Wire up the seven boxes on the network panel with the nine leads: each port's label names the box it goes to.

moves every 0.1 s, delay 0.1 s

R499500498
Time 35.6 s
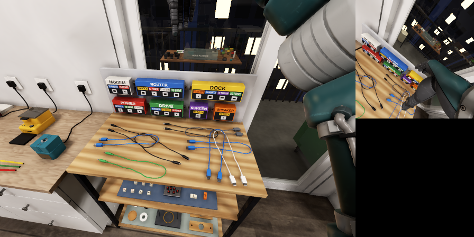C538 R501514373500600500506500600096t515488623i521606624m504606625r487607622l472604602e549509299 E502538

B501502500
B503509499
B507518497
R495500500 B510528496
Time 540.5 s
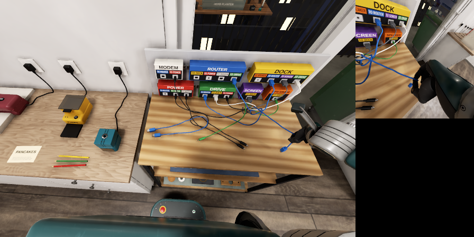C557 R607626308491598515587500550000t516542607i519551608m507545563r490543556l478542551e622553216 E503557

R500507499
R499503499
R499501499
hold
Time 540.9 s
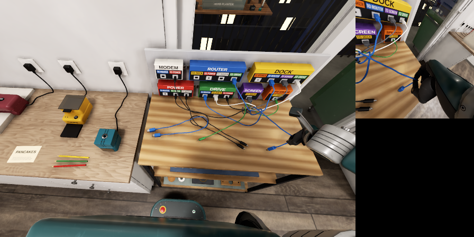C557 R608630308491598515586500550000t516542607i519551608m507545563r490543556l478542551e622553217 E503557

hold
hold
hold
hold
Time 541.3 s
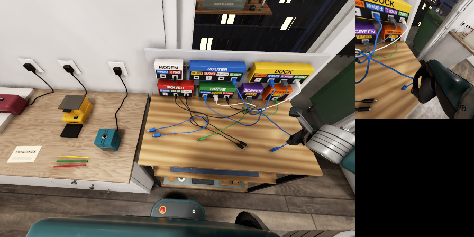C557 R608630308491598515587500550000t516542607i519551608m507545563r490543556l478542551e622553217 E503557

hold
hold
hold
hold
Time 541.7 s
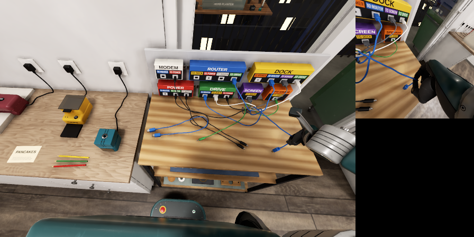C557 R608630308491598515586500550000t516542607i519551608m507545563r490543556l478542551e622553217 E503557

hold
hold
hold
hold
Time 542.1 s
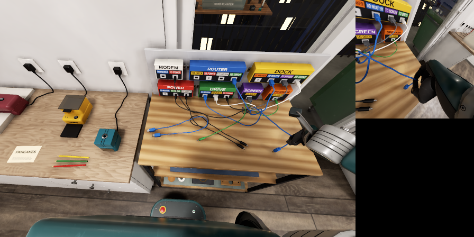C557 R608630308491598515586500550000t516542607i519551608m507545563r490543556l478542551e622553217 E503557

hold
hold
hold
hold
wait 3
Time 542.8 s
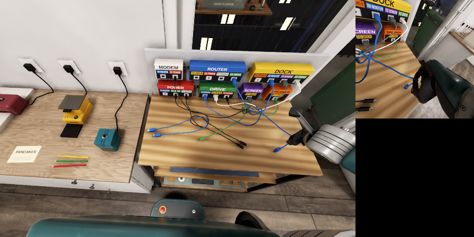C557 R608630308491598515586500550000t516542607i519551608m507545563r490543556l478542551e622553217 E503557

hold
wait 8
R503501507
R507504515499501499500
R510508520
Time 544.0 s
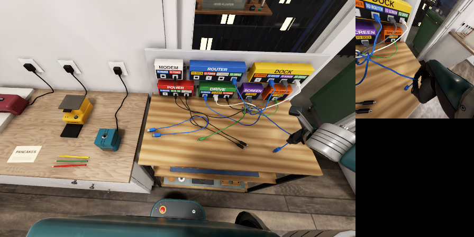C557 R610631311492599515587500550000t516542607i519551608m507545563r490543556l478542551e623554220 E503557

R512510522499502499500
R512512522499502499500
R511513521499502499500
R510515519499502499500
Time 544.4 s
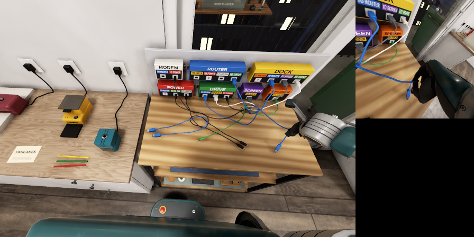C557 R616637321493599513588500548000t516542607i519551608m507545563r490543556l478542551e623555231 E503557

R510517518499503499500
R510519516
R509521515499502499500
R508522514499503499500
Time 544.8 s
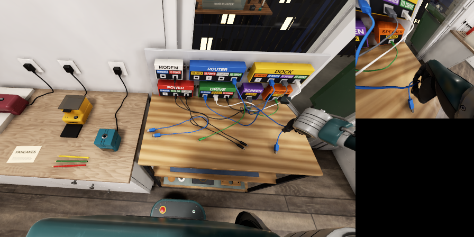C557 R621645328494599511590500544000t516542607i519551608m507545563r490543556l478542551e623557242 E503557

R507523513
R506523511499502499500
R505522509499502499500e494507524
R504519507e495504519
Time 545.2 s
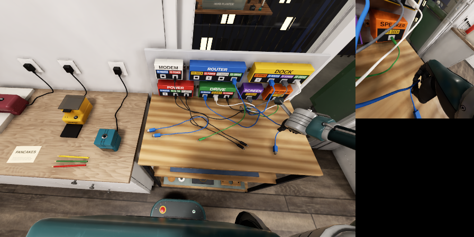C557 R624656333495599510591500542000t516542607i519551608m507545563r490543556l478542551e621560252 E503557

R503515505500501499500
R502510502
R500506500
R500502500
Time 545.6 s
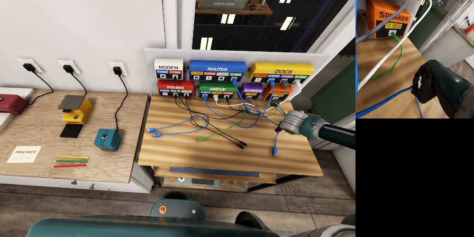C557 R625661335496599509591500541000t516542607i519551608m507545563r490543556l478542551e620562256 E503557

hold
R499500499
hold
R499499499
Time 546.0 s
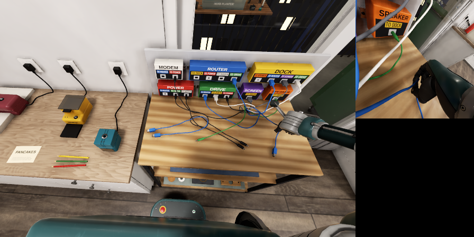C557 R626661335496599509591500541000t516542607i519551608m507545563r490543556l478542551e620562257 E503557

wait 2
Rt503505496i501496496m500500502r500499502l500499501
Rt502492500i499510499m500500504r500499504l500499503
Rt501482500i498520500m500498508r500498508l501497506
Rt500481501i498519501m499499509l501498507
Rt499482500m499500507r500499505
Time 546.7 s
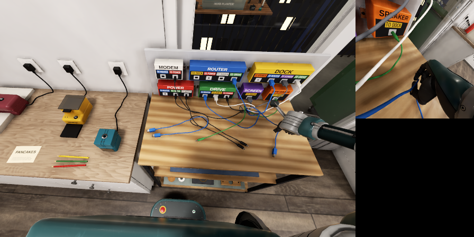C557 R626661335496599509591500541003t517535607i518561607m507544567r490541561l478540554e620562257 E503557

Rt500492499
Rt500499499m500500501
Rr500500501
Rt500502500
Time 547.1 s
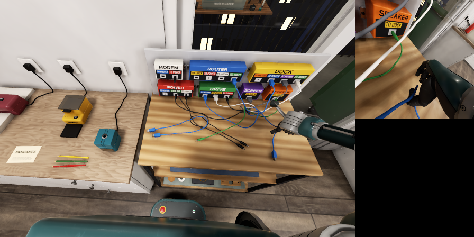C557 R626661335496599509591500541024t517519606i517572608m506544574r490540565l478539559e620562257 E503557

R498499499500501501500
R496498497498503506500
R493496495496505511500
R491496494495507514500
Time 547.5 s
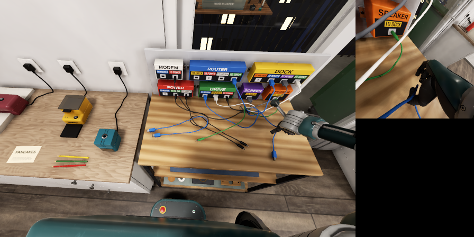C557 R624661334490599508592506538022t517521606i517572608m506543574r490540566l478539559e620561256 E503557

R491496494495507515500
R491496494495507515500
R491495494496505514500
R492489494499499508500
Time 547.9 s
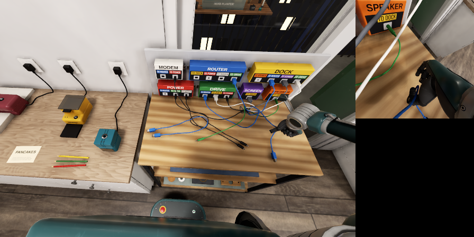C557 R620659332469595503592529527022t517521606i517572608m506543574r490540566l478539559e621560254 E503557

R494483494502492501500
R496481493505488497500
R497482492506485496500
R498483491507484497500
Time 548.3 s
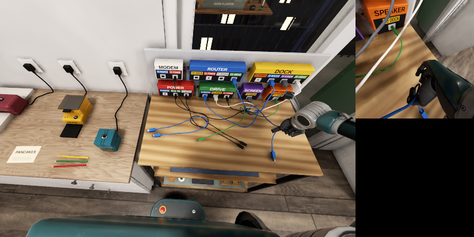C557 R618653330467595503587529539022t517521606i517572608m506543574r490540566l478539559e623557246 E503557

R498483491507484497500
R499485491507486497500
R499487491506488498500
R499491493504491499500
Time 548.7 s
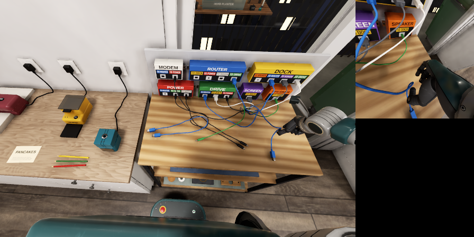C557 R618646326471596505577520560022t517521606i517572608m506543574r490540566l478539559e623555235 E503557

R499494495503494499500
R499497497
R499498498
hold
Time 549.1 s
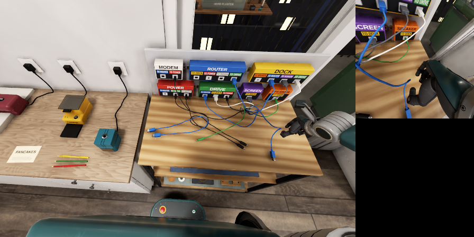C557 R618644325472596506573517567022t517521606i517572608m506543574r490540566l478539559e623555232 E503557

hold
hold
R496500495500497500500t500505500i500495499
R493501491501494500500
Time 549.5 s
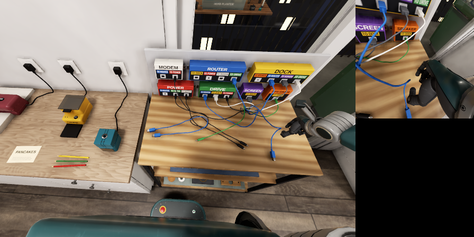C557 R617644324472596506571517568020t517522606i517571608m506543574r490540566l478539559e623555231 E503557

R494501491502490499500i500495500
R496501494503486499500i500496500
R496500496503483499500t500502500
R496500496503482500500i500498500
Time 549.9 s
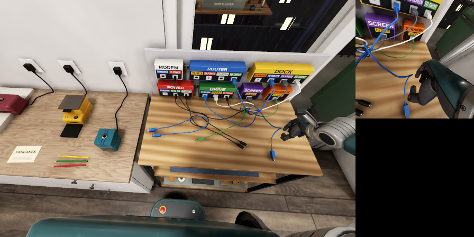C557 R615645322472596504557514581013t517527606i517565608m506543574r490540566l478539559e623554228 E503557

R496501496503482500500t501503500
R496501496503482500500t501501499i501497499r500500499
R496500496503481500500t500501500i500499500r501500500
R495501495503481500500t500502500i500497499
